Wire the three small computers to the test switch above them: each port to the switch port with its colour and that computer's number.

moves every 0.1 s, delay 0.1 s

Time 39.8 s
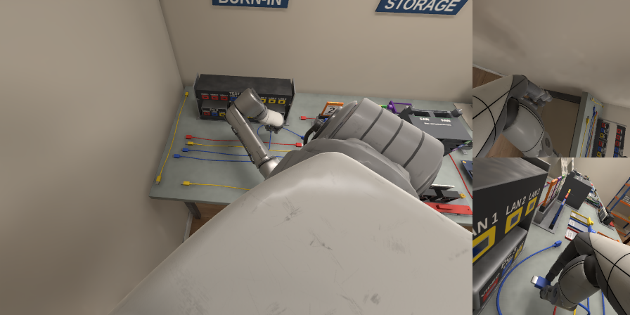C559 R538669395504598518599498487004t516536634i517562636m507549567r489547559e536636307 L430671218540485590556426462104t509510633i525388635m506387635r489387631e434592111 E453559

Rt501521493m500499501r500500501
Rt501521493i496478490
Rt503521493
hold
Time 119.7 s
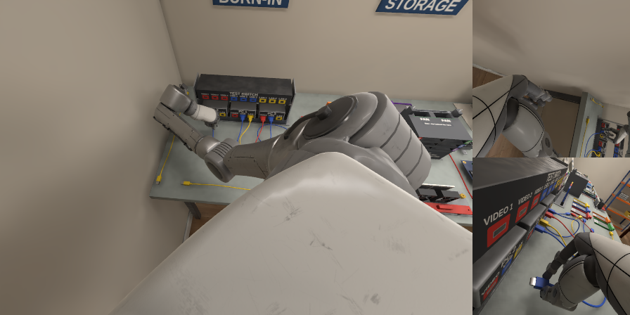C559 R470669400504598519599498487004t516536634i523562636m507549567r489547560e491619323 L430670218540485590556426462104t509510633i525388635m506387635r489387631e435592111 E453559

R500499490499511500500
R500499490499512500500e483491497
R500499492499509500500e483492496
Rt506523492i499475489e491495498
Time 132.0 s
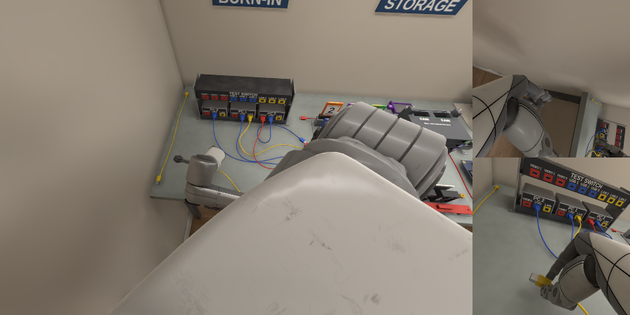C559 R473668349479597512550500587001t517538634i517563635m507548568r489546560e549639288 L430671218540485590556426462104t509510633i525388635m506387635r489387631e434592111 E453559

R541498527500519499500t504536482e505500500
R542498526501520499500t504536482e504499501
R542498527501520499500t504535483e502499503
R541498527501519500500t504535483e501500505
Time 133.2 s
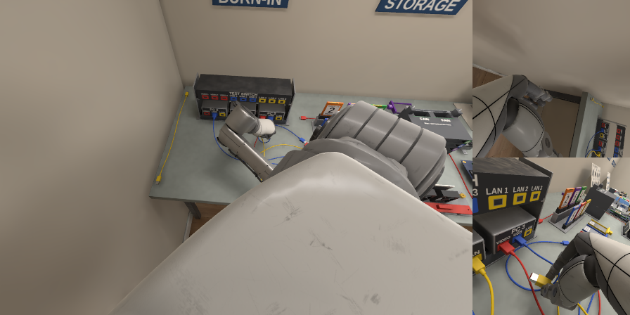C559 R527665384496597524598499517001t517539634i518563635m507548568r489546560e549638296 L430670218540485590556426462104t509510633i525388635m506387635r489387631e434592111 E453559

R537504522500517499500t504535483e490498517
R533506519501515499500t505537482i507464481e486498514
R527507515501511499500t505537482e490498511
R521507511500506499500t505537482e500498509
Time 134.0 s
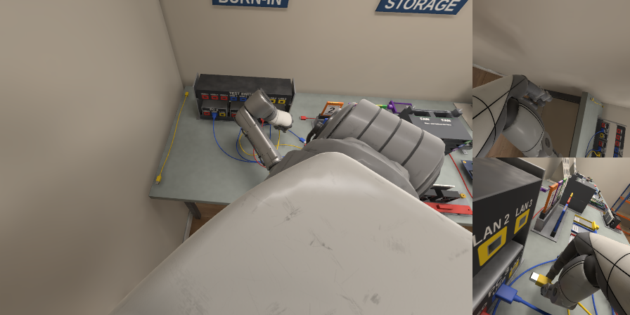C559 R547669396504597523599498490000t517540633i517564635m507548568r489546560e544636305 L430670218540485590556426462104t509510633i525388635m506387635r489387631e434592111 E453559

Rt501517494i503482493
Rt502517494
Rt502518493i501482493r500500501
R500500499t502518494m500499501
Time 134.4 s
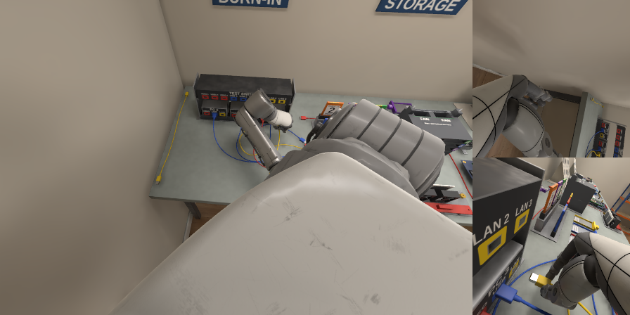C559 R547669396504597524599498490002t517538634i517564635m507549567r489547559e544636305 L430670218540485590556426462104t509510633i525388635m506387635r489387631e434592111 E453559

Rt502518494
Rt502518494
Rt502519494i503483494
Rt502519494
R501500501t502519494
R501499505t502518493i503482493
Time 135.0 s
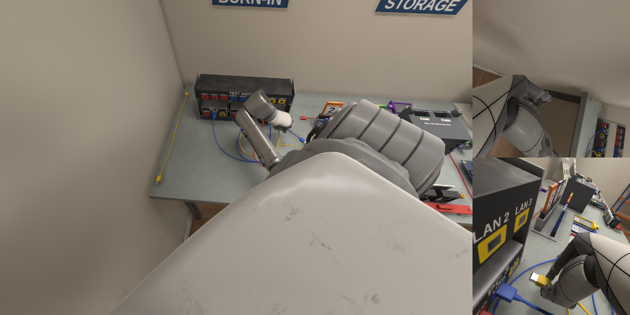C559 R547669396504597524599498490001t517539634i517564636m507548567r489547560e544636305 L430670218540485590556426462104t509510633i525388635m506387635r489387631e434592111 E453559

R501499510501500501500t502518493
R502499512
R502500512
R502499510500499500500
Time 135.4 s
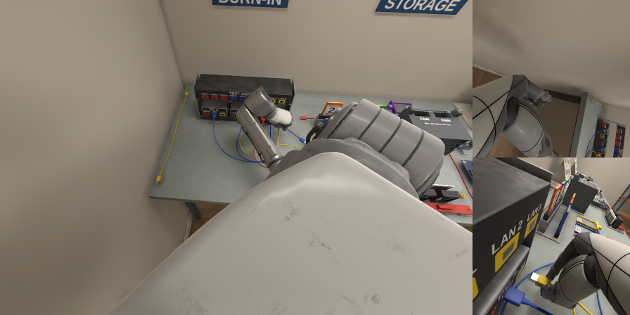C559 R547669400504597524599499490001t517539634i517564635m507548568r489547560e544636308 L430670218540485590556426462104t509510633i525388635m506387635r489387631e434592111 E453559

R502499508
R501499506
R501499504
R501500503
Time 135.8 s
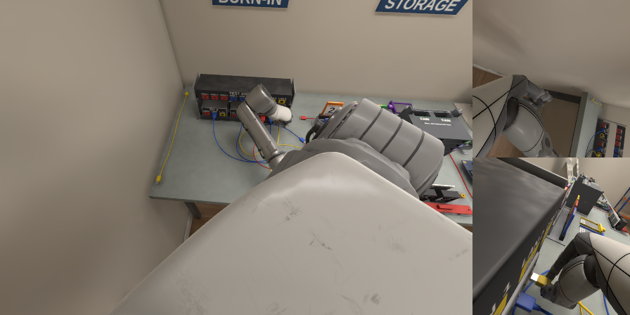C559 R547669404504597524600499490001t517539634i517564635m507548568r489547560e543634311 L430670218540485590556426462104t509510633i525388635m506387635r489387631e434592111 E453559

R501500504
R501499505t503520493i504481493
R501500505t503524490i504477490
R501500506t504528488i505473488
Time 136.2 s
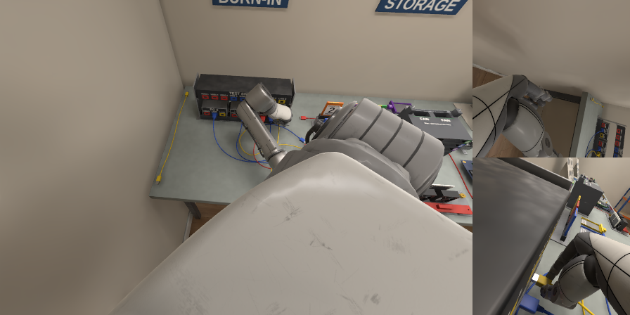C559 R548669406504597524600499490001t517539634i517564635m507548568r489547560e543634313 L430670218540485590556426462104t509510633i525388635m506387635r489387631e434592111 E453559

R501500506t504531486i505470486
R501500507t505534483i507467483
R501501508t505538481i507464481
R501501510t505537481
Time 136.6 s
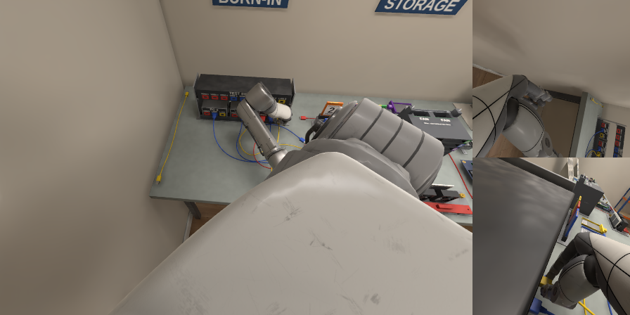C559 R548669407504597524600499490001t517539634i517564635m507548568r489547560e543634315 L430670219540484590556426462104t509510633i525388635m506387635r489387631e434592112 E453559

R501501511t505537481
Rt505536481i508463480
Rt505536482
Rt505536482
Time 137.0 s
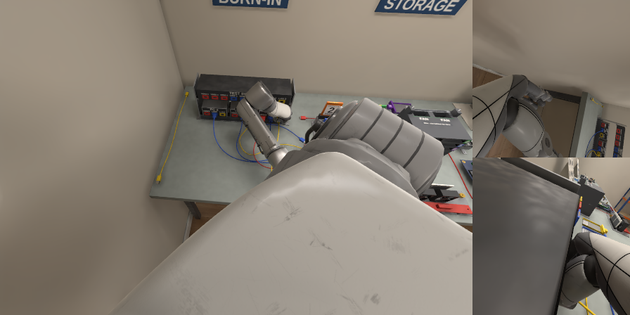C559 R548669409504597524600499490000t517540634i517564635m507548568r489547560e542633316 L430670219540484590556426462104t509510633i525388635m506387635r489387631e434592112 E453559

Rt505536482
R501501506t503528488i505471487
R501501503t501510497i502490497
R500501500t500499500i500501500
R501501500
R501501500
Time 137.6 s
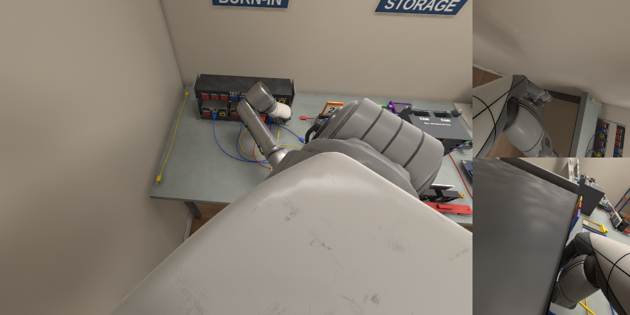C559 R547669408504597524600499490003t516538634i517566636m507548568r489547560e543633315 L430670218540485590556426462104t509510633i525388635m506387635r489387631e434592111 E453559

R501499499t500500499i500500499
R501496497t500498500i500502500
R501492495t499497500i499503500
R501489494
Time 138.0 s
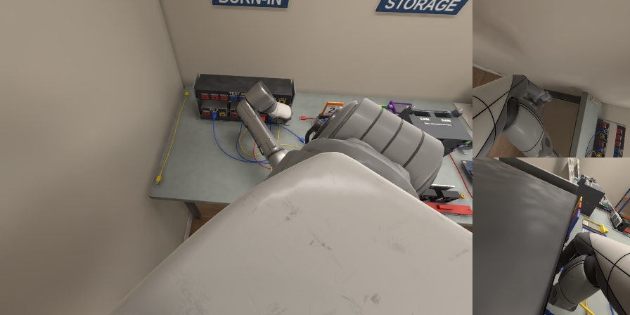C559 R548669407503597524600499490006t516536634i517567635m507548568r489547560e543634314 L430670218540485590556426462104t509510633i525388635m506387635r489387631e434592111 E453559

R501487493t500497500i500501500m500500502r500499503
R498487491t500497500m500497505r500499505
R487488489500496500500t499495500i500504500m500500506r500499506e491504490
R475490487500492500500t499495500m500500504r500499506e485505486
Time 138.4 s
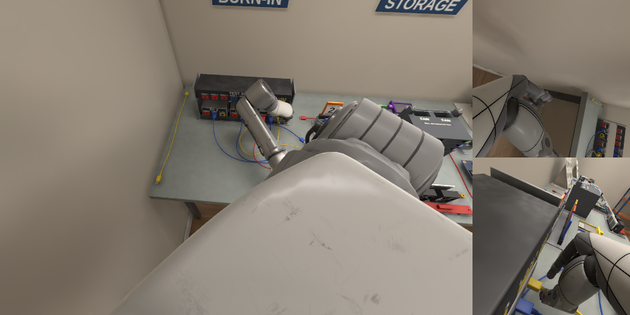C559 R546663404503597525600499491009t516532634i517569636m507546571r489546564e543634312 L430670218540485590556426462104t509510633i525388635m506387635r489387631e434592111 E453559

R469492486501487500500m499502505r500498505
R468493486501483500500i500501500r500498504
R469495485501482501500m500501504e510504484
R469497484501482501500e513503484
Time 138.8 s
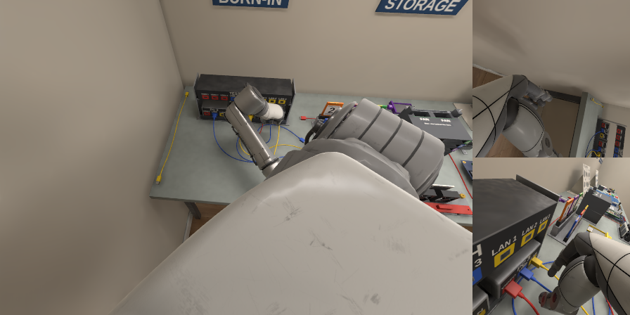C559 R533660398498597526599499513017t515528634i517574636m506548576r489544570e540637305 L430671218540485590556426462104t509510633i525388635m506387635r489387631e434592111 E453559

R469499484501481501500m500500502r500500501e509503483
R469500483501481501500e507503483
R469501483501481501500m500499501e507503484
R469502483500481501500m500499501e507502486
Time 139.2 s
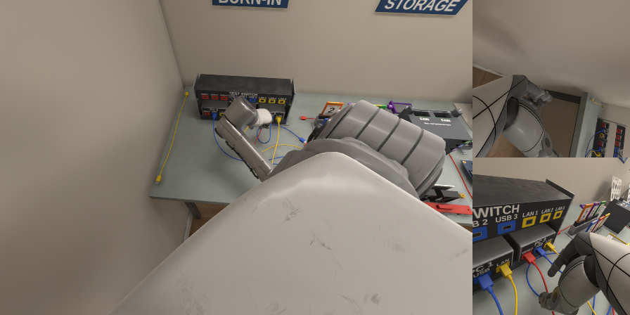C559 R518659391490596526592499540017t515528634i517574636m507548579r489544571e544638298 L430670218540485590556426462104t509510633i525388635m506387635r489387631e434592111 E453559

R469502484500482501500m500499501e512500490
R469502484501482502500e515499494
R470502484501481502500m500500501e513499494
R470502484500481501500e509499494
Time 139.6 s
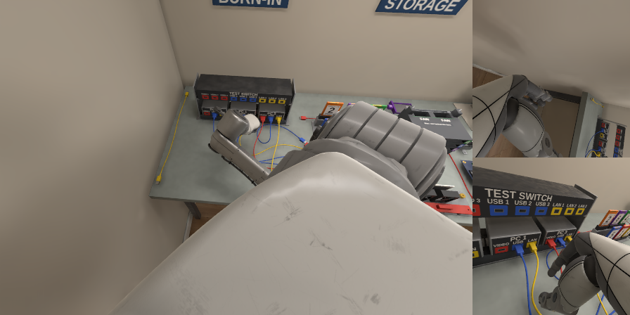C559 R503660383482596523577499564016t515528634i517574636m507547580r489544571e548638293 L430670218540485590556426462104t509510633i525388635m506387635r489387631e434592111 E453559

R470502484500481501500e508499495
R469502484501481502500e508499497
R469501484501482502500e507499499
R469501485500482502500
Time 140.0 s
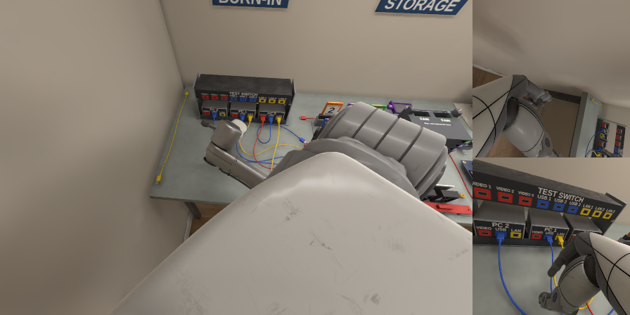C559 R489661376476595518555499583016t515528634i517574636m507547580r489544571e552638291 L430670218540485590556426462104t509510633i525388635m506387635r489387631e434592111 E453559

R469502485500481502500
R469502485500481502500
R469502485500481502500e504498508
R469501485500481501500e504498511
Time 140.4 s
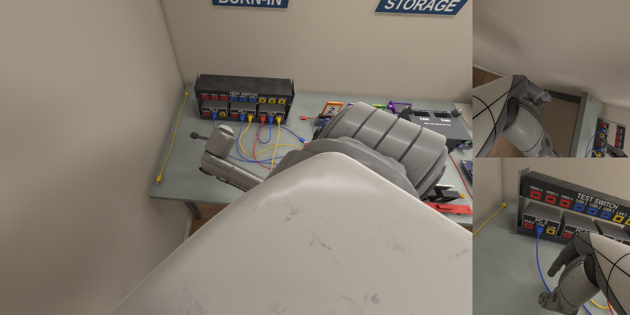C559 R474662368470595510529499596016t515528634i517574636m507547580r489544571e553638292 L430671218540485590556426462104t509510633i525388635m506387635r489387631e434592111 E453559

R469501485500481501500e502498511
R469501485499481502500e500498512
R469502485499481502500e499498514
R469502485500482502500e497497516
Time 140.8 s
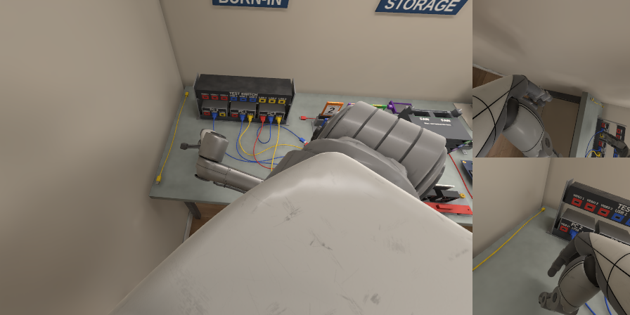C559 R460663361467595501501500600016t515528634i517574636m507547580r489544571e554637297 L430670218540485590556426462104t509510633i525388635m506387635r489387631e434592111 E453559

R468501486500482502500
R468501486499481502500
R468501486499481501500
R469501486499481501500
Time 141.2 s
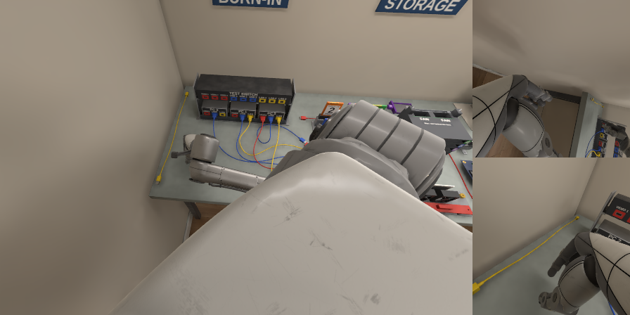C559 R445664354467594491473500596016t515528634i517574636m507547580r489544571e551636304 L430670218540485590556426462104t509510633i525388635m506387635r489387631e434592111 E453559

R468500486499481502500
R468501485499482502500
R468502486499482501500e485493525
R468503486499481501500e484491527
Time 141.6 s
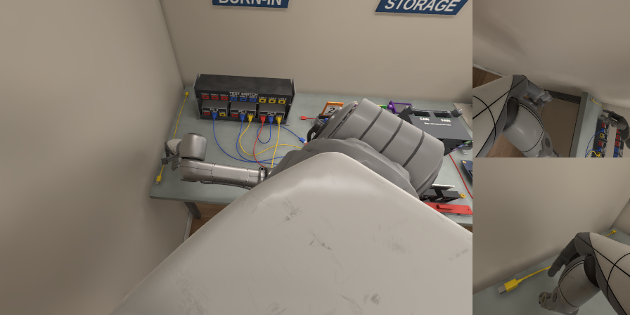C559 R431665346470593481447500585016t515528634i517574636m507547580r489544571e545634312 L430670218540485590556426462104t509510633i525388635m506387635r489387631e434592111 E453559

R470508487499481502500e483491524
R474513489499483501500
R483517493499489501500
R493518498500494501500
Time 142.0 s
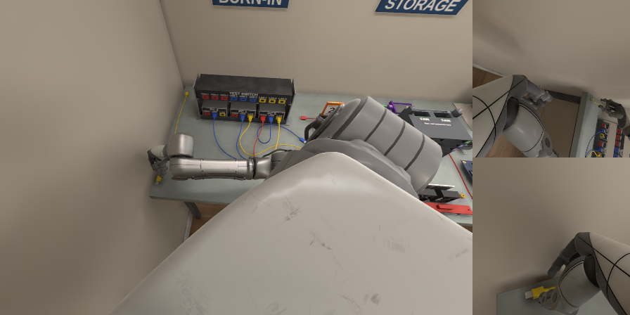C559 R418670340475593473426500568016t515528634i517574636m507547580r489544571e538630322 L430670218540485590556426462104t509510633i525388635m506387635r489387631e434592111 E453559

R499512500
hold
hold
hold
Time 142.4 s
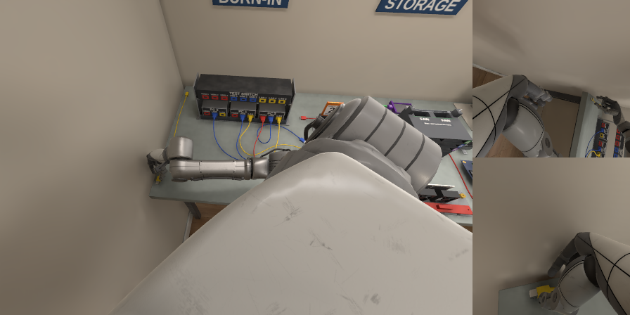C559 R417674339476593472424500565016t515528634i517574636m507547580r489544571e536630323 L430670218540485590556426462104t509510633i525388635m506387635r489387631e434592111 E453559

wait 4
R502499501
hold
R501499500
hold
R501502496
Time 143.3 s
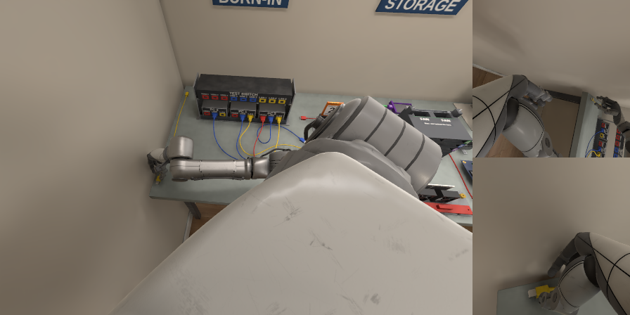C559 R417674340476593472424500565016t515528634i517574636m507547580r489544571e536630323 L430670218540485590556426462104t509510633i525388635m506387635r489387631e434592111 E453559

R501507490
R500511489
R500511493
R501509497
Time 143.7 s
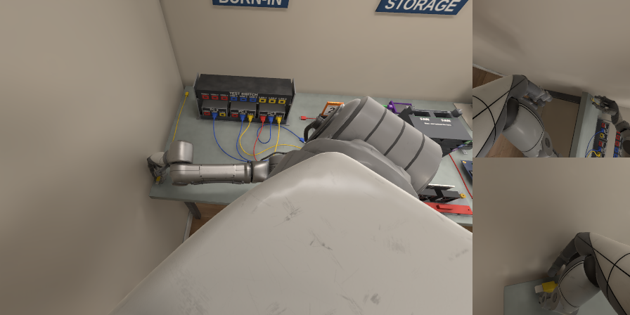C559 R417677337476593472424500565016t515528634i517574636m507547580r489544571e536632320 L430670218540485590556426462104t509510633i525388635m506387635r489387631e434592111 E453559

R501506500
R503502500
R507500499
R512500499
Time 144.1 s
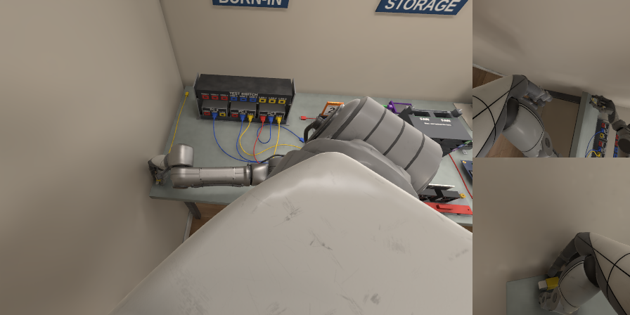C559 R417680336476593472424500565016t515528634i517574636m507547580r489544571e536632319 L430670218540485590556426462104t509510633i525388635m506387635r489387631e434592111 E453559

R515500499
R515500499499499500500
R515499499t500498501
R511495499500500500500
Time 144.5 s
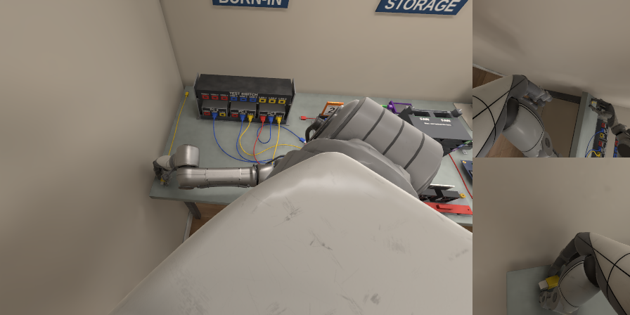C559 R422680336476593472424500565015t515529634i517574636m507547580r489544571e541632319 L430670218540484590556426462104t509510633i525388635m506387635r489387631e434592111 E453559

R504488499
R500487502501496500500t500501500
R499491505501490500500
R500496507501486500500
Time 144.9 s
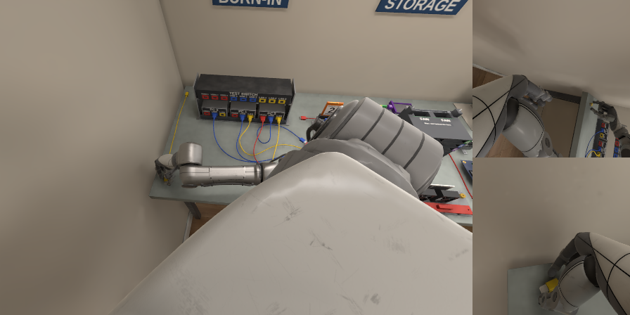C559 R425676336477593472422500563017t515527635i517574636m507547580r489544571e544631320 L430670218540484590556426462104t509510633i525388635m506387635r489387631e434592111 E453559

R501498509501484499500
R501498509501484499500t500502500i499498500
R500497508501484499500
R500497507502484499500t500503499i500497499e493474535
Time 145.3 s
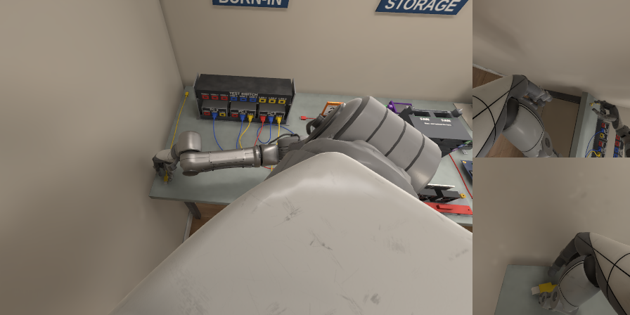C559 R425676339484594469410500544016t515528635i516573636m507547580r489544571e543623334 L430670218540485590556426462104t509510633i525388635m506387635r489387631e434592111 E453559

R500497507502484500500t500501500i500499500
R501497507501484500500i500499500
R501497507501484499500
R500497506501488499500
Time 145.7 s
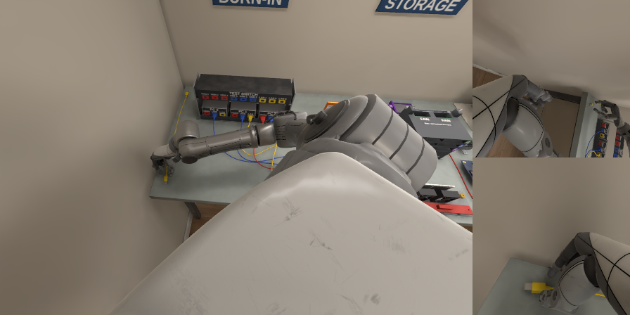C559 R425675342493595469402499521013t515530634i516572636m507547580r489544571e540612348 L430670218540485590556426462104t509510633i525388635m506387635r489387631e434592111 E453559

R501498503500494500500
R501498500
hold
R501499500
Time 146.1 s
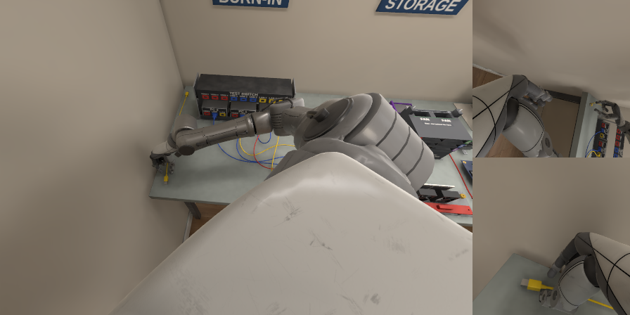C559 R425674343497595469400500509013t515530635i516571636m507547580r489544571e537606354 L430670218540485590556426462104t509510633i525388635m506387635r489387631e435592111 E453559

R500501498500497500500t500501500i500499500
R499503496500491500500
R498505494500487500500
R498505493500485500500i500499500
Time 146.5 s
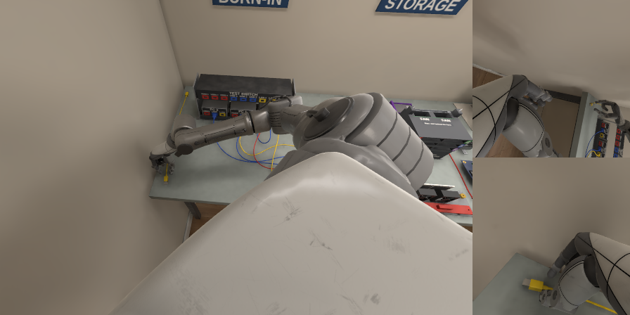C559 R424675342499595469400500503012t515531635i516571636m507547580r489544571e535605355 L430670218540485590556426462104t509510633i525388635m506387635r489387631e434592111 E453559

R498506494500488500500
R500508496
R502508497
R501505499
